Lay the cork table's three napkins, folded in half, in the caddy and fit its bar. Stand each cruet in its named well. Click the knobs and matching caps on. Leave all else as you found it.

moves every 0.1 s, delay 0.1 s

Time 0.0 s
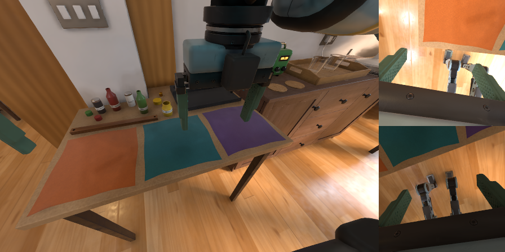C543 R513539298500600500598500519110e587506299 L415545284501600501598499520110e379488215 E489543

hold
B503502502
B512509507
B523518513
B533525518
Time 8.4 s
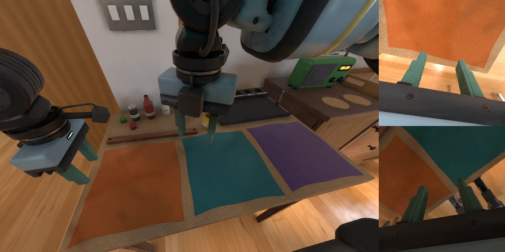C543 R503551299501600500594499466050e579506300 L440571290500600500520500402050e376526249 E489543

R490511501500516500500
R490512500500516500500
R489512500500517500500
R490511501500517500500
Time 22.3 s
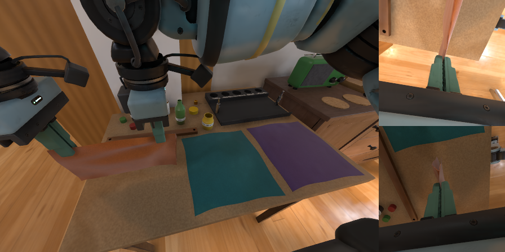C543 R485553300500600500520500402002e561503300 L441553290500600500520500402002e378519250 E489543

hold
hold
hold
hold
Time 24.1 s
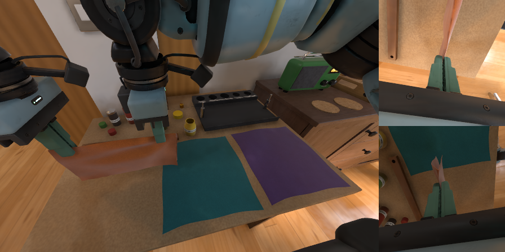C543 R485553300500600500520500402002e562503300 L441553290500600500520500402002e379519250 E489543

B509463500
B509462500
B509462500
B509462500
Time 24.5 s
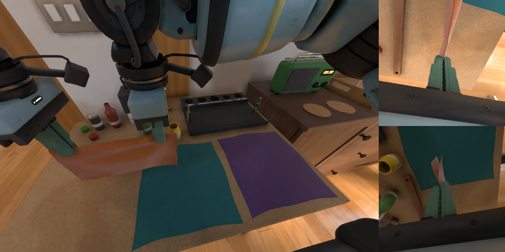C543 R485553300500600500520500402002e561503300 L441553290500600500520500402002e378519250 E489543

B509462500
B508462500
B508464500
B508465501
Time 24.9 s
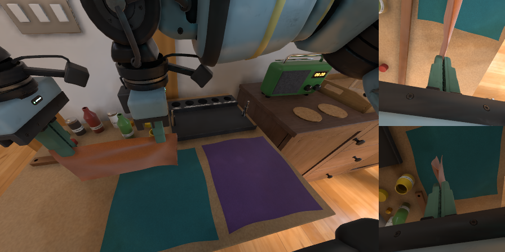C543 R485553300500600500520500402002e561503300 L441553290500600500520500402002e378519250 E489543

B508467501
B507470500
B506472500
B506475500
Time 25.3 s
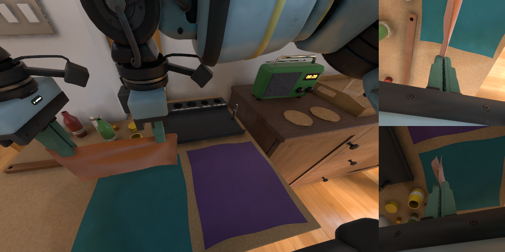C543 R485553300500600500520500402002e561503300 L440553290500600500520500402002e378519250 E489543

B505478500
B504481500
B504485500
B503488500
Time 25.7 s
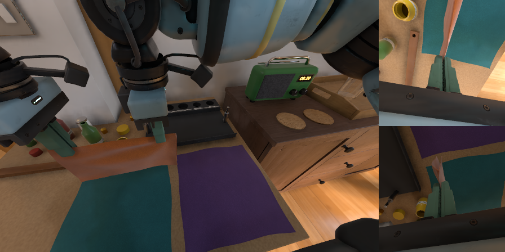C543 R485553300500600500520500402002e561503300 L441553290500600500520500402002e378519250 E489543

B502492500
hold
hold
hold
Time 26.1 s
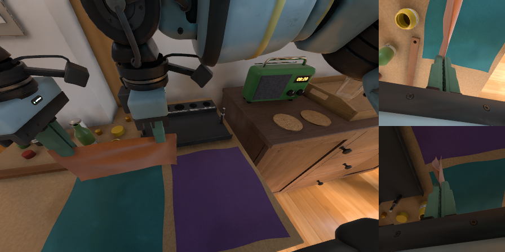C543 R485553300500600500520500402002e561503300 L440553290500600500520500402002e378519250 E489543

hold
hold
hold
hold
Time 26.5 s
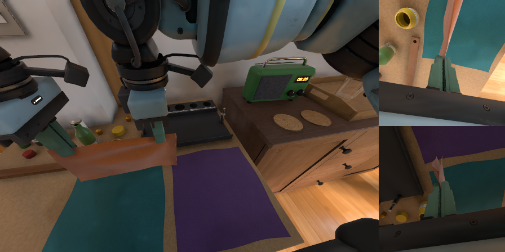C543 R485553300500600500520500402002e561503300 L441553290500600500520500402002e378519250 E489543

hold
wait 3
R506500501 L506500501
R514500503 L514500503501500500500
R523500507501500500500 L523500507
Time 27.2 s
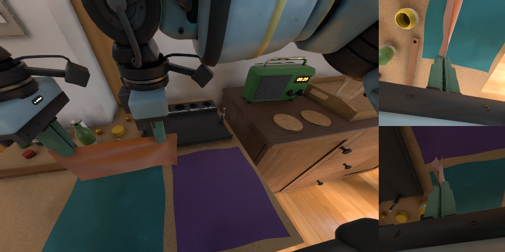C543 R486553300500600500520500402002e563503300 L441553291500600500520500402002e379519250 E489543

R528500509502500500500e528507503 L528500509502500501500
R530500511502500500500e529512504 L530500511
R530500512502500501500e531512502 L529500513503500500500
R529500514503500501500 L528500514504500500500
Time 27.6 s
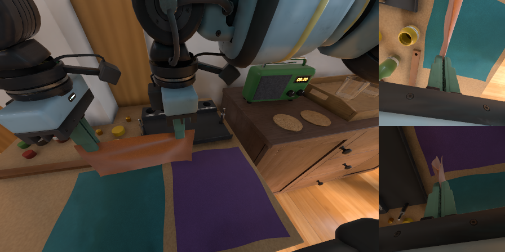C543 R497553303500600503520503402002e573506301 L453553294499600502520502402002e387517258 E489543

R528499516504500500500 L528499515504500500500
R526500518505500500500 L527499518504500501500e524492515
R525500520505501501500 L525500520505501501500
R523500523506500501500 L523500523507501501500
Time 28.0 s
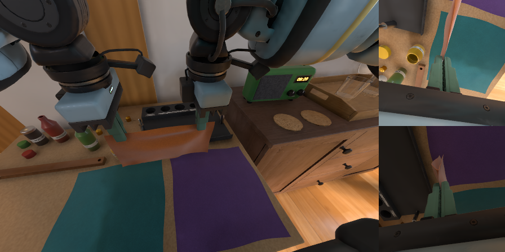C543 R509553310499600508520508402002e586508300 L465553301499600507520507402002e397514266 E489543

R519500525507500501500 L520501526507500501500
R514500529507500501500 L515500529507500501500
R510500532508500501500 L510499531508500501500
R507500533508500501500e506502498 L506500533509500501500e513497506
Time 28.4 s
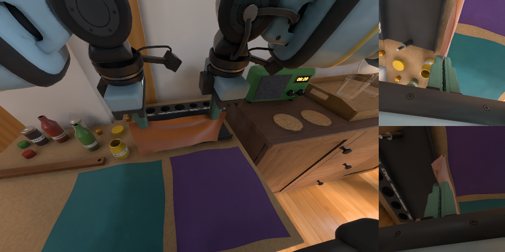C543 R517553321497598517520518404002e594511299 L473553312497599517519517403002e406513271 E489543

R504499533508500502500e504501499 L504500533508500502500
R502499533508500502500 L503499533508500502500
R500500534508500502500 L501500534508500501500
R497501534507500501500 L498501534507500501500
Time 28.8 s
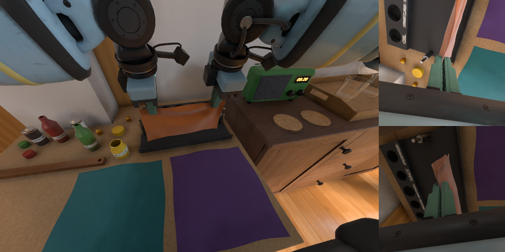C543 R519553335495596528519529406002e595513299 L475553326494596528519529406002e412513273 E489543

R495500533507500501500 L496500533507500501500
R494501532507500502500 L494500532507500501500
R494501532506500502500 L494502532506500501500
R493503533506500501500 L494504532505500501500e509501503
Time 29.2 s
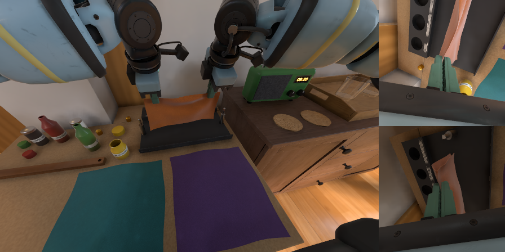C543 R518553350493592538519538410002e592515301 L474553341493592538518538409002e416515276 E489543

R493504532505500501500e488502504 L494504531505500501500e510502504
R495504527504500501500 L495502527505500501500
R496502522504500501500 L496503523504500500500
R496502517 L497502517503500500500
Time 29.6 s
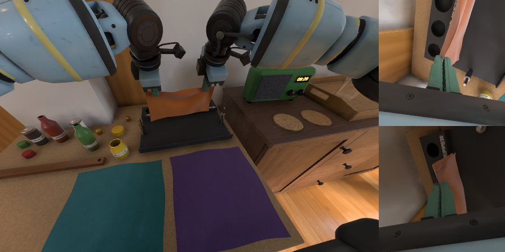C543 R515554363491590544518545412002e587516303 L471554354491590544518544412002e421516277 E489543

R497502511502500500500 L498501511
R499500505 L498500505
L499500502
hold
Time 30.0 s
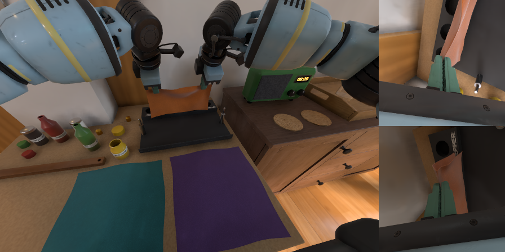C543 R514555368491588546518547414002e585517304 L470555359491588546518547413002e423518278 E489543

R500500500
hold
hold
hold
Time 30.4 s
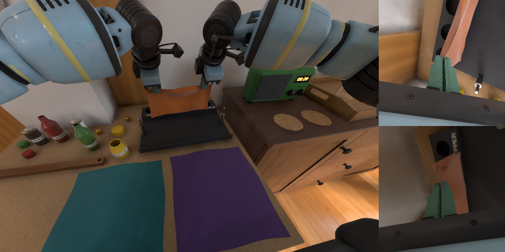C543 R514555368491588547518547414002e585517304 L470555359491588546518547413002e423518278 E489543

hold
hold
hold
hold
R500500497 L501500497
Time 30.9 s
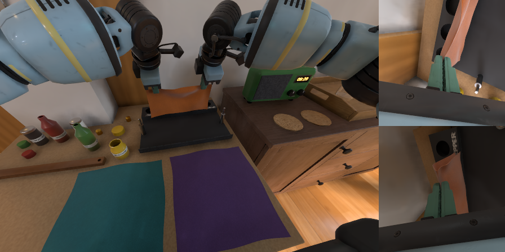C543 R514555368491588546518547414002e585517304 L470555359491588546518547413002e423518278 E489543

R501501494 L502501493
R502503490 L502503490
R503506489 L502506489
R502510490 L502510490
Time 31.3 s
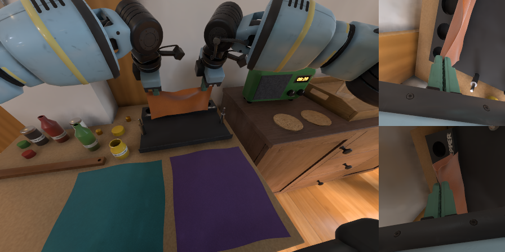C543 R515556365491588547518548414002e586517303 L471556356491588546518547413002e421518278 E489543

R502512492 L501512492
R502513492 L501513492
R502512492 L502512492e494501498
R502511490 L502511491501500501500
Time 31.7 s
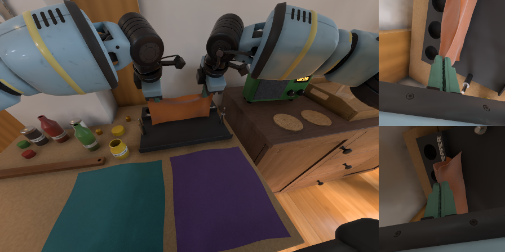C543 R516561361491588547518548414002e589519303 L472561352491588546518547413002e418520278 E489543

R502510490500500501500 L502510490
R502510490501500501500 L502510489501500500500
R502510489 L502510489501500500500
R502510489501500500500 L502510489
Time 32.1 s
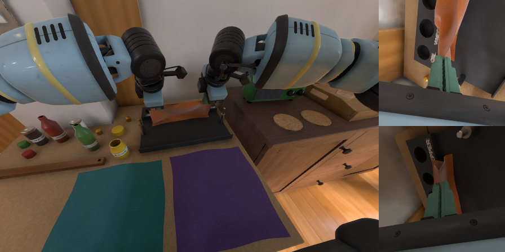C543 R516565357490588547518548414002e593521302 L472565348491588547517548414002e415520277 E489543

R502510490 L502511490
R502511490 L502511490501500500500
R502511490501500500500 L502511490
R502511490 L502510490
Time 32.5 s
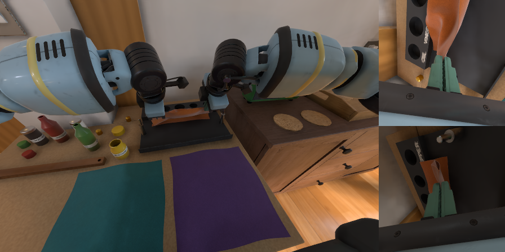C543 R517570353490587548517549415002e595522302 L473570343491587548517549415002e413522277 E489543

R502511490 L502510491
R502511490e505500498 L501511491
R502510490 L501511490501500500500
R502509490 L502510489
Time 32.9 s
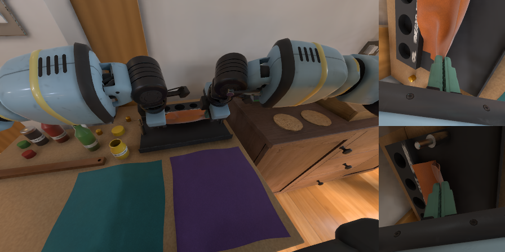C543 R518575348490587549517550415002e597524301 L474575339491587549517549415002e411524276 E489543

R503511490 L502510489
R503511490 L502511490
R502510489 L502511490e500500500
R502510489 L502510490
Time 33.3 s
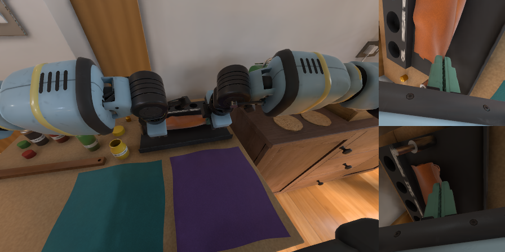C543 R519579344490587549517550415002e599525301 L475579335491587549517550415002e410526276 E489543

R502510489 L502509489
R502509491 L502509491
R502508493 L502507492
R501506494 L501505494
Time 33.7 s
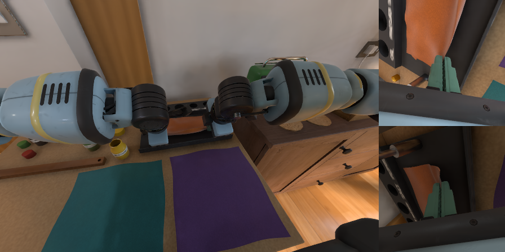C543 R520583340490587549517550415002e601527301 L476583331491587549517550415002e409526276 E489543

R501504496 L501504496
hold
hold
hold
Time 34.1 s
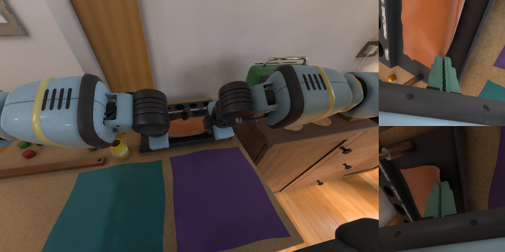C543 R520585338490587549517550415002e601528300 L476585329491587549517550415002e409527276 E489543

R500500498501500500516 L500500499500500501516
R500500497 L500500497
L500500498500500500500
hold
L500500500
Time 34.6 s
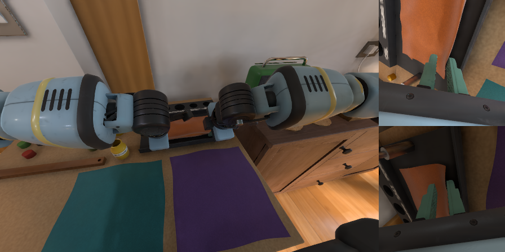C543 R520585337490586550518551416018e602528300 L476585328490587549517550415018e409527276 E489543

hold
hold
R501495498 L501496498
R501490495 L501491495
R502485491 L502485491
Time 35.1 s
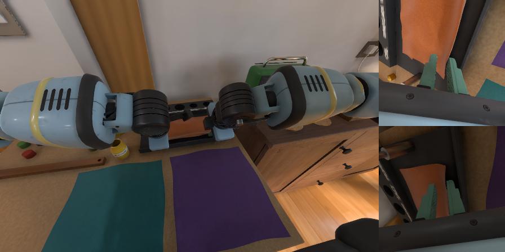C543 R521584337490586550517551415018e602528300 L476584328490587549517550415018e409527276 E489543

R502482488 L502482488
R502480487498500500500 L501480487499500500500
R501481486497500499500e501485496 L501481486498500499500
R500482485496500499500 L500482485496500499500
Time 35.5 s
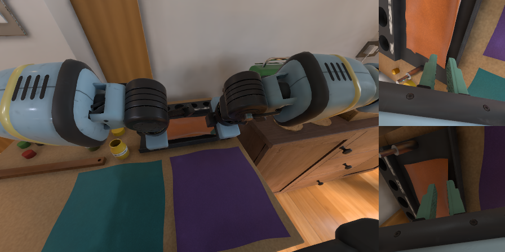C543 R521577332490587549517550415018e603524299 L477577323491587549517549415018e408523275 E489543

R499483484494500499500 L500482484494500499500
R499485485493500499500 L499485486493500499500e498490496
R499488488494500498500 L499488488494500499500e498490496
R499491491495500499500 L498491491495500499500
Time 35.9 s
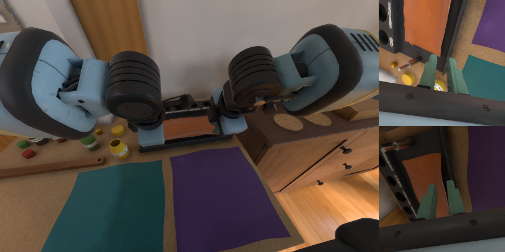C543 R521569326491590542518543411018e603519298 L477569317492590542518543411018e407519273 E489543

R499494494497500499500 L499495493496500500500
L500498497
R500499499499500500500
R500500499
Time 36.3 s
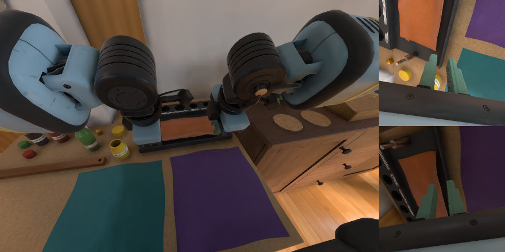C543 R521567323493592538519538410018e602517298 L477567314493593537518538409018e407517272 E489543

hold
hold
hold
R500502504498500499508 L500501504497500499508
R500504509494500499500 L500503508494500498500
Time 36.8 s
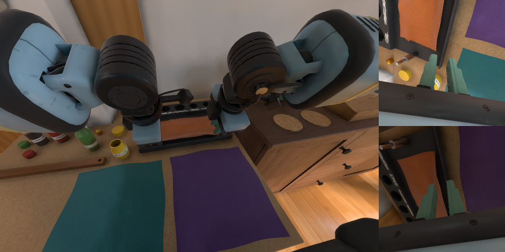C543 R521567323493593537519538409018e602517298 L477567314493593537518538409018e407517272 E489543

R501507515491500499500 L501507513491500498500
R501509517489500498500 L502510517489500498500
R501512517488500497500 L501512518488500498500
R500514517488500497500 L500514516488500497500
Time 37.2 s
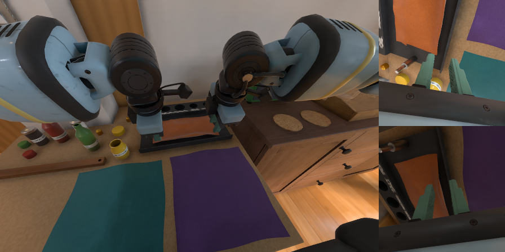C543 R521569328495597525519526405026e599520300 L477569319495597525519525405026e409521275 E489543

R499516515488500498500 L499516514488500497500
R499518513489500498500 L499518513489500498500
R499520510491500498500 L499520511491500498500
R499521508493500498500 L499521508493500499500
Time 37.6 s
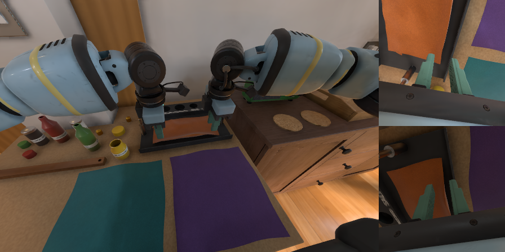C543 R521576335498600507520507402026e593524303 L477576326499600507519507402026e414527278 E489543

R499519504496500499500 L499519504496500499500
R499517501 L500516501
R500513500 L499513500e498504500
R500509500 L500509500
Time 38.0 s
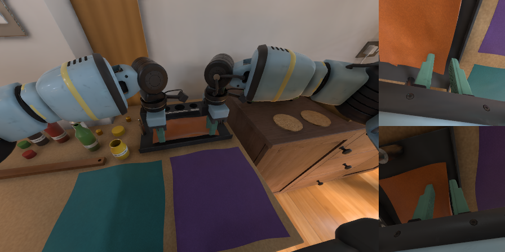C543 R520585337500600500520500402026e590529305 L477585328501600500519500402026e416533280 E489543

hold
L500501500
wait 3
R500501500 L500501500
R500502500 L500502500
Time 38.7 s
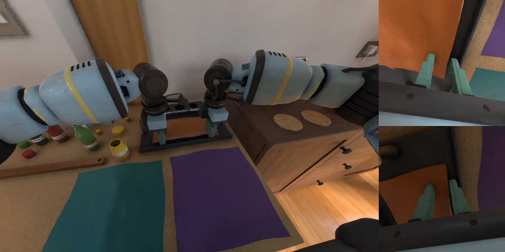C543 R520587337500600500520500402026e590530305 L476587328501600500519500402026e416533280 E489543

R500503500 L500502500
R500503500 L500502500
L500503500
R500502500 L500503500
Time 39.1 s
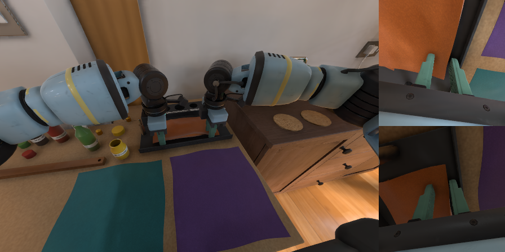C543 R520588337500600501520500402026e590530305 L476587328501600500519500402026e416533280 E489543

R500503500 L500502500
L500502500
L500503500
hold
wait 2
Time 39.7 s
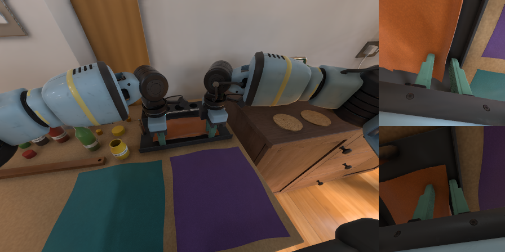C543 R520588337500600501520501402026e591530305 L476588328501600501520501402026e416534280 E489543

L500502500
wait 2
R500503500499500500490 L500502500499500500474
R500503500499500500490
R500503500499500500490
R501503500500500500492
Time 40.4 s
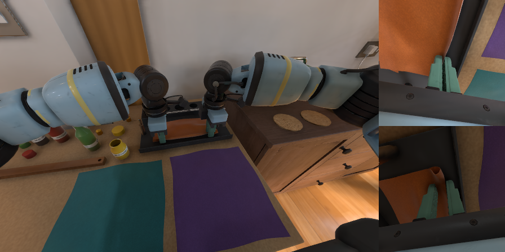C543 R520588337500600501520501402015e590530305 L477588328501600500519500402002e416534280 E489543

R501503500500500500494
hold
R501502500499500500495 L500503501
R501503500
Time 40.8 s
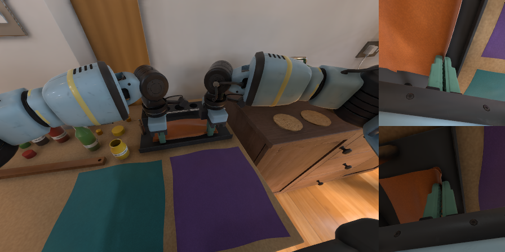C543 R520588337500600501520501402002e591530305 L477588328501600500520500402002e416534280 E489543

hold
hold
hold
L499502500
hold
hold
L500503500
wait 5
R501498501500500499500 L499498501500500500500
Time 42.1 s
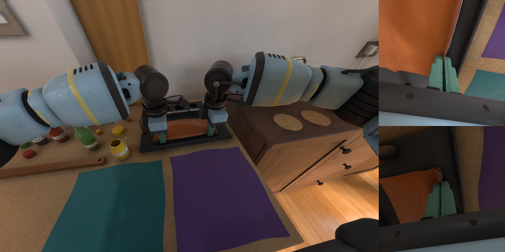C543 R520588337499600501520501402002e591530305 L477588328501600500520500402002e416534280 E489543

R500493502501500499500 L499492502501500501500
R500486503502500500500 L499484503502500501500
R500480504503500501500 L499479503503500501500
R499478505504500501500 L498477505504500501500
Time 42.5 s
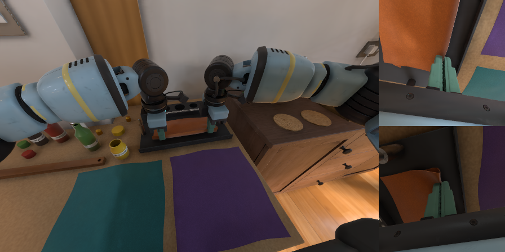C543 R520583338500600503520503402002e591529305 L477584329500600502519502402002e416532280 E489543

R499478506505500501500 L498477507505500501500
R499478508506500501500 L498478508506500501500
R499478509507500501500 L498478509507500502500
R498479510507500501500 L497479510507500502500e502485498
